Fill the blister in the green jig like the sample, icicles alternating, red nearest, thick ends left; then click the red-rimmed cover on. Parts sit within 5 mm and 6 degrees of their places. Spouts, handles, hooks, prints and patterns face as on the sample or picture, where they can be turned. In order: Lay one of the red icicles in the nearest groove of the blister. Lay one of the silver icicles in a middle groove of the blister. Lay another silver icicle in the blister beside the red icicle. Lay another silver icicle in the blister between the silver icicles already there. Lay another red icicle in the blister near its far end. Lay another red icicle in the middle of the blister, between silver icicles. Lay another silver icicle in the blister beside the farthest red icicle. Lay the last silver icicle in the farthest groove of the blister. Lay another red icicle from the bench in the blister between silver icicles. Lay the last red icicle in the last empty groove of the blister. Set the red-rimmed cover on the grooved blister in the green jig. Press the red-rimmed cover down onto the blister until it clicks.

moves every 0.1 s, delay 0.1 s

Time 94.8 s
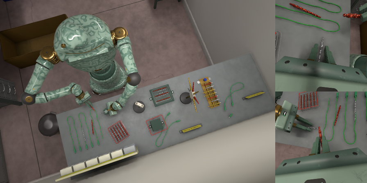C579 R408847283540575446420500440008e326773290 L433866273436574478468500595009e497769321

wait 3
L500497500
L501493501500499500500
R502500501500498500500 L504487502500497500500
R506500501500495500500 L508483504500494500500
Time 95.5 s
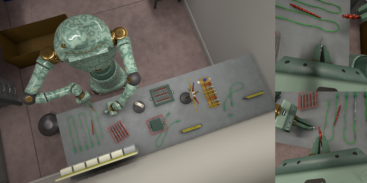C579 R408847283540575447420500440008e326773289 L433864273437574478467500594009e499766321

R512500501500491500500e499500500 L513480507500489500500
R517500501500487500500e499503501 L518479509500485500500
R520500501500484500500 L521478511500483500500
R523500501500481500500 L523479512500482500500
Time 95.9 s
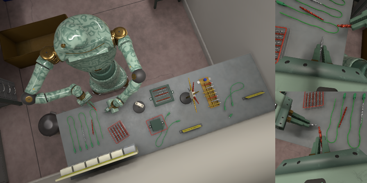C579 R413847283547575453430500429008e327773289 L439856276442574467451500587009e511760327

R524500501500480500500 L524482513500481499500e537501524
R524500501500480500500 L525485513501481499500e536507526
R524501501500480500500 L526490514501481500500e532511526
R524500501500480500500 L527494514500481500500
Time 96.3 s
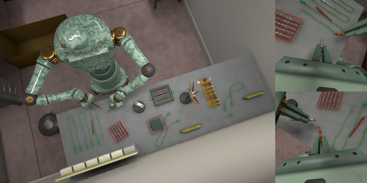C579 R423848283558575468452500412008e333768286 L450849281454575453429500570009e526762337

R524501502500480500500 L529498514500481500500
R524500502500480500500 L530500515501481500500
R523500501500480500500 L530500516501481500500
R523501501500480500500 L529500516501481499500
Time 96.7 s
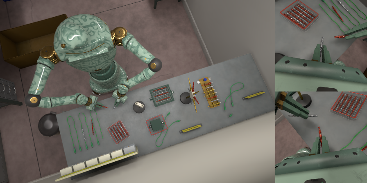C579 R434848283565574486480500402008e344760284 L462848287468576443412499548009e536768347

R523501502500480500500 L529501516501481499500
R524500502501480500500 L530500515500481500500
R523500502501481500500 L530500515500481500500
R523501502500481500500 L530500515501481500500
